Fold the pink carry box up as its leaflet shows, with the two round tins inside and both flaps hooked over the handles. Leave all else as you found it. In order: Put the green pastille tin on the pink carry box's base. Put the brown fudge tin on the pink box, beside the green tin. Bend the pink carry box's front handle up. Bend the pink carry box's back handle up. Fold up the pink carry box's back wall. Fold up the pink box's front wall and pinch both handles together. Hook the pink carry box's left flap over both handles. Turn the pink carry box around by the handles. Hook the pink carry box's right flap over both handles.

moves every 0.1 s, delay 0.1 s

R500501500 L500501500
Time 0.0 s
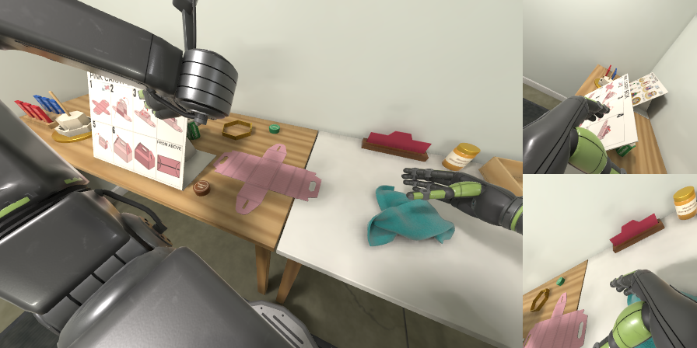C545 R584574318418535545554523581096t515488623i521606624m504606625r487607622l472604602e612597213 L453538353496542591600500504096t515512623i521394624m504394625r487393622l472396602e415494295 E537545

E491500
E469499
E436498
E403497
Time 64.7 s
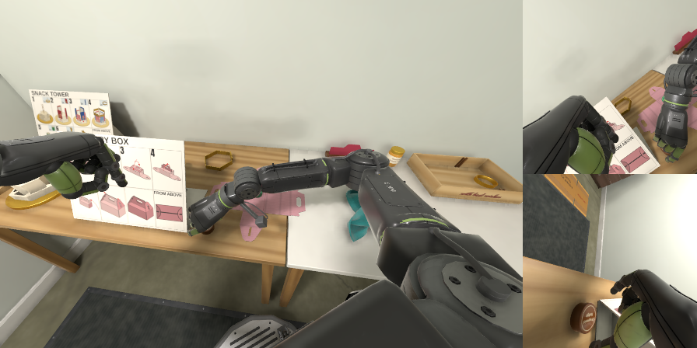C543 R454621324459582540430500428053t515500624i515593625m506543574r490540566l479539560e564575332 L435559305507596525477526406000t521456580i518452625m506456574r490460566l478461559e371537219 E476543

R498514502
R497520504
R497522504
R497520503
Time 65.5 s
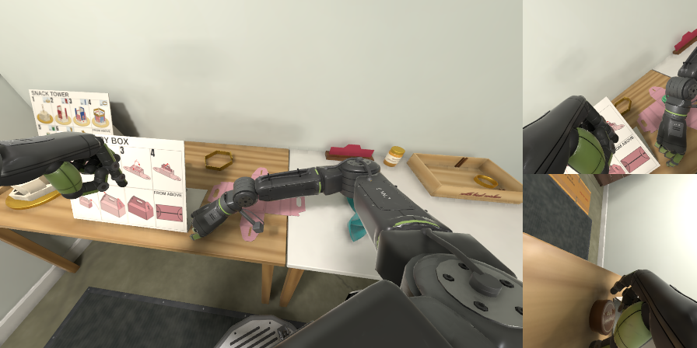C543 R452632327459582540430500428053t515500624i515593625m506543574r490540566l479539560e561581331 L435559305507597525477526406000t521456580i518452625m506456574r490460566l478461559e371537219 E476543

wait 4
R501500500
hold
hold
R501501500
hold
Rt500507500i500493500
Rt500513500i500487500
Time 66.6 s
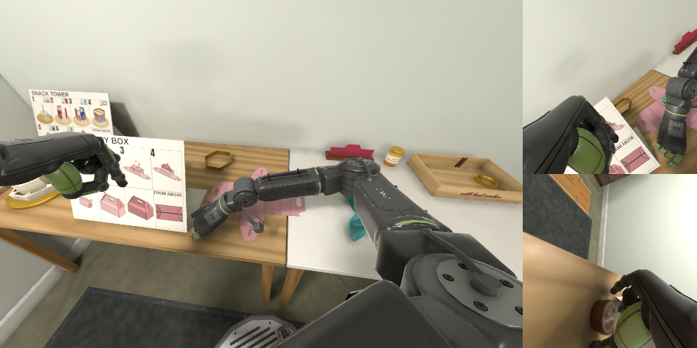C543 R452632327459582540430500428053t515500624i515593625m506543574r490540566l479539560e561580331 L435559305507597525477526406000t521456580i518452625m506456574r490460566l478461559e371537219 E476543

Ri500487500
Rt500511500i500487500
Rt500511500i500488500
Rt500510500i500493500
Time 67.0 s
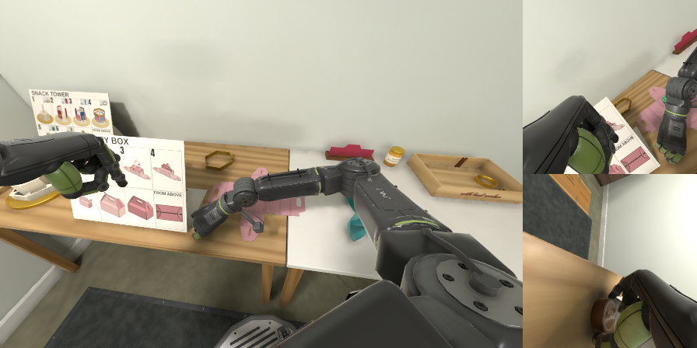C543 R452632327459582540430500428032t515514624i515577625m506543574r490540566l479539560e561580331 L435559305507597525477526406000t521456580i518452625m506456574r490460566l478461559e371537219 E476543

Rt501500500i500498500
Rt501506499i501491499m500500498r500500498l500500498
Rt501512498i502484497m500500497r500500497
Rt501515497i502483496m500500497l501500497
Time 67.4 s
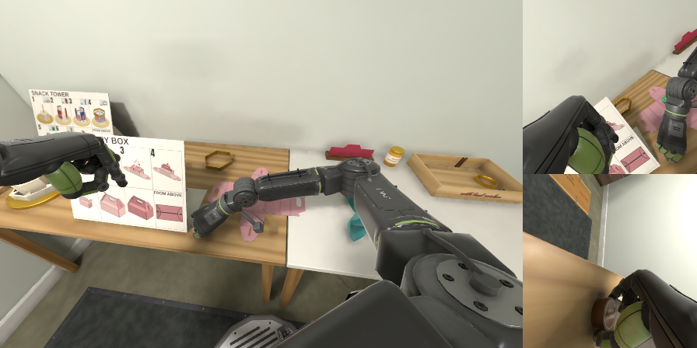C543 R452632327459582540430500428030t515515625i515575626m506543573r490540565l479539559e561581331 L435559305507596525477526406000t521456580i518452625m506456574r490460566l478461559e371537219 E476543

R501499500t501519497i502481496m500500497r500500497l501501497
R502493500m500500497r500500497
R504486502500501500500m500500497r500500497l501500498
R511481506500503500500m500500497r500500497l500500498
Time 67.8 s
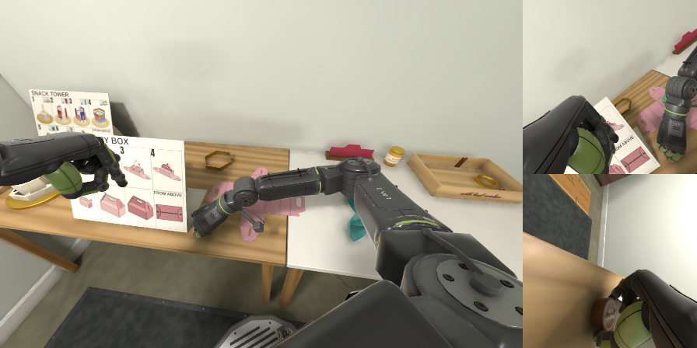C543 R453630327459582540430500428029t515516624i515574625m506543569r490540561l479540555e562579331 L435559305507597525477526406000t521456580i518452625m506456574r490460566l478461559e371537219 E476543

R519480511501505500500
R527485515500509500500m500500497r500501497l500500498
R533490519500512500500
R537495521500515500500m500500497l500501498
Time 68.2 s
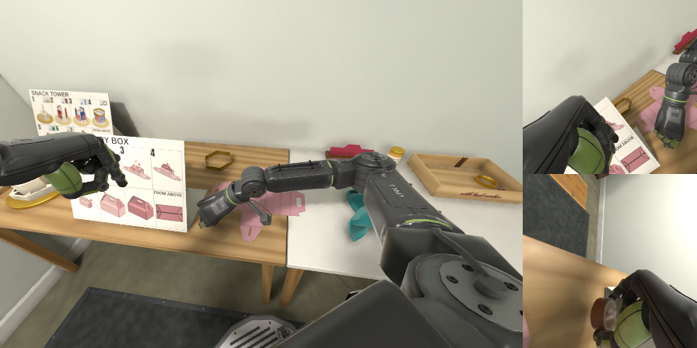C543 R462622333463582544423500436029t515516624i515574625m506544566r490540558l479540553e573575329 L435559305507596525477526406000t521456580i518452625m506456574r490460566l478461559e371537219 E476543

R538499522500516500500e534492488
R538501523500516500500m500501498r499501499
R537502522500516500500
R535504520500515500500
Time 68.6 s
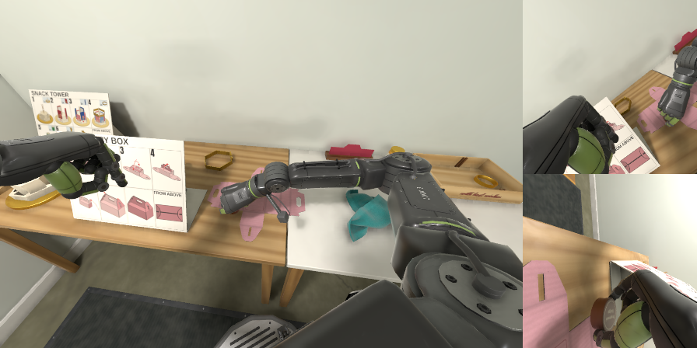C543 R478622343475582551410500456029t515516624i515574625m506544563r490541557l478541552e587573323 L435558305507596525477526406000t521456580i518452625m506456574r490460566l478461559e370537219 E476543

R531506519501514500500m500501500r500501499l500501499
R525508515501511500500
R518508510500507500500
R510505505500504499500
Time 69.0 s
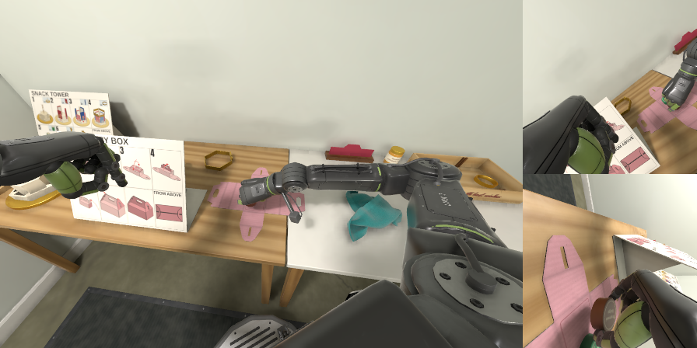C543 R490624351484582555404500473029t515516624i515574625m506545563r490542556l478542551e594573318 L435558306506597525477526406000t521456580i518452625m506456574r490460566l478461559e370537219 E476543

hold
hold
hold
hold
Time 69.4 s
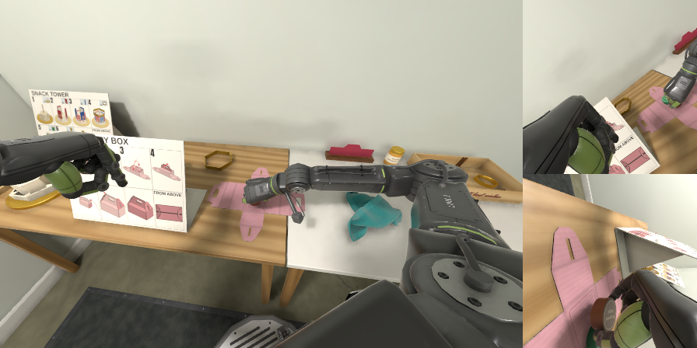C543 R492625352486582556403501475029t515516624i515574625m506545563r490542556l478542551e595573318 L435558306506597525477526406000t521456580i518452625m506456574r490460566l478461559e370537219 E476543

R500501499
R499501499
R499502499
Rt500519496r500501500
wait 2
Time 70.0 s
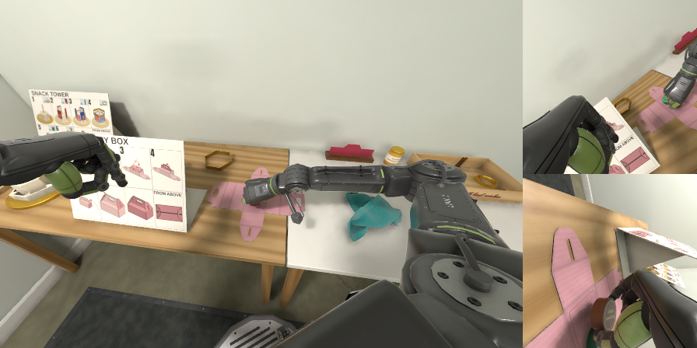C543 R492625352486582556403501475029t515516624i515574625m506545563r490542556l478542551e594573318 L435558306506597525477526406000t521456580i518452625m506456574r490460566l478461559e370537219 E476543

R501505498
R501510498
R501513499
R500513499
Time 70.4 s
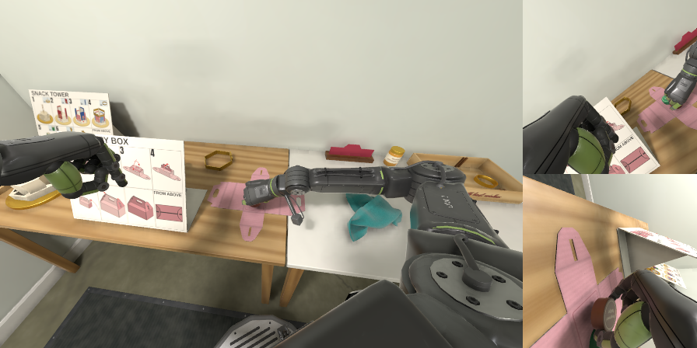C543 R492627351486582556403501475029t514516624i515574625m506545563r490543556l478542551e594574318 L435558306506597525477526406000t521456580i518452625m506456574r490460566l478461559e370537219 E476543

R500511499
R501508499
hold
hold
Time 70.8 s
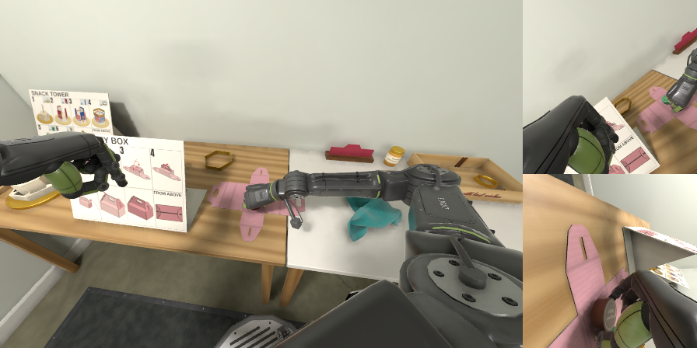C543 R492632351486582556403501475029t514516624i514574625m506545563r490543556l478542551e594576317 L435558306506597525477526406000t521456580i518452625m506456574r490460566l478461559e370537219 E476543

R500501499
hold
Rt500513498i502486497
Rt500505500i501495500
R500500499t500499500i500501500
Rt500497500i500503500
Rt500496500i500505500
R500503500t500493500i500509500m500499505r500499502l500498504
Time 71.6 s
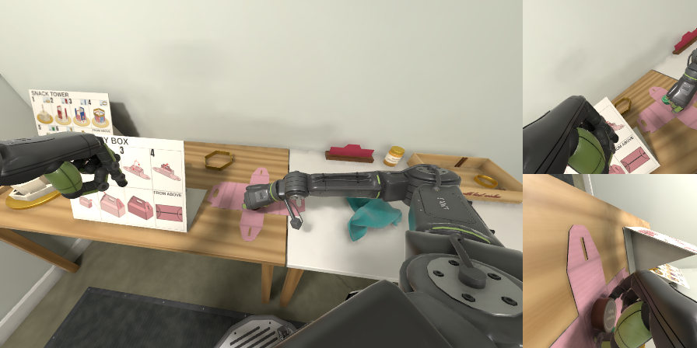C543 R492632351486582556403501475033t514513624i514577625m506545563r490543556l478542551e594576318 L435558306506597525477526406000t521456580i518452625m506456574r490460566l478461559e370537219 E476543

R500505500t501496500i501507500m500500506r500498506l500499503
R500507499t501499500i501504500m500500506r500499504l501498506
R501507499m500500506r500499503
R501507499m500499505r500498504l500500503
